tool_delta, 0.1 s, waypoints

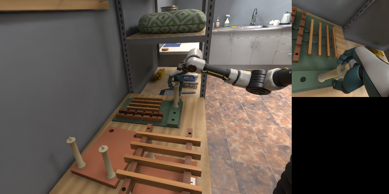R 147 417 864, 1 100 0, -70 0 72, 44, tips 15 17 124, 24 76 125, 6 77 125, -10 40 66, -21 39 59. Base. Camera 583, -4 47 88, 100 9 0

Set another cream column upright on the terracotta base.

R500500513500500500499t500500500i500500500m500500500r500500500l500500500 B500500499
